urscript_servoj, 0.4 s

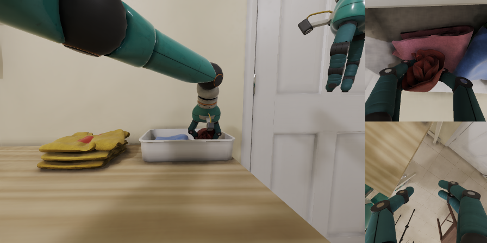R joints 100 84 -41 103 104 -107 97, 492 -295 997, 5 10 -99, 65 -76 -4, 49, tips 0 -34 145, 12 33 147, -12 33 147. L joints 122 10 -92 31 80 -60 -37, 745 -77 831, 53 -2 -85, 2 100 -1, 20, tips 0 19 145, 12 -20 147, -12 -16 147. Torso joints 366. Base. Head 0 6. Camera 185 0 951, 99 0 -10, 0 -100 0
servoj([1.7384, 1.4670, -0.7166, 1.8023, 1.8220, -1.8598, 1.6985]) # right
rq_move(155) # right
set_thumb([0.000, -0.034, 0.145]) # right
set_index([0.012, 0.033, 0.147]) # right
set_middle([-0.012, 0.033, 0.147]) # right
servoj([2.1275, 0.1812, -1.5984, 0.5478, 1.3941, -1.0495, -0.6434]) # left
rq_move(215) # left
set_thumb([0.000, 0.019, 0.145]) # left
set_index([0.012, -0.020, 0.147]) # left
set_middle([-0.012, -0.016, 0.147]) # left
set_torso([0.366])
set_base([0.000, 0.000, 0.0000])
set_head([0.0015, 0.1012])

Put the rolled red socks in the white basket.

servoj([2.1255, 0.1801, -1.5983, 0.5462, 1.3933, -1.0480, -0.6439]) # left
rq_move(199) # left
set_thumb([0.000, 0.024, 0.145]) # left
set_index([0.012, -0.024, 0.147]) # left
set_middle([-0.012, -0.023, 0.147]) # left
set_base([0.000, 0.000, -0.0001])
